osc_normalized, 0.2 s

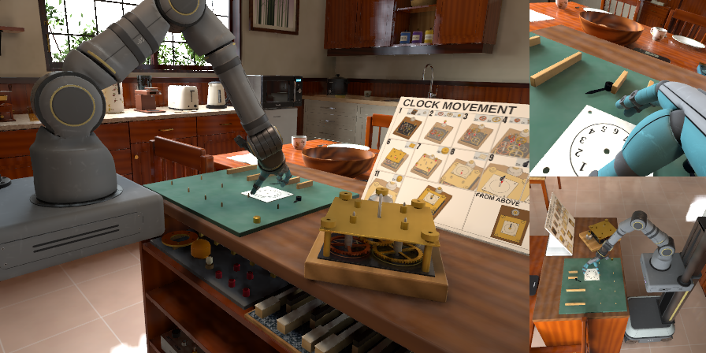R 527 7 32, 5 53 -85, 100 0 5, 81, tips 12 -11 103, 20 89 104, 5 90 105. Base. Camera -142 -713 323, 65 71 -26, 74 -67 1

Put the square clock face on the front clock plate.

[0.000, 0.000, -0.029, 0.000, 0.000, 0.000, -1.00, 0.000, 0.000, 0.000, 0.000, 0.000, 0.000, 0.000, 0.000, 0.000, 0.000, 0.000, 0.000]
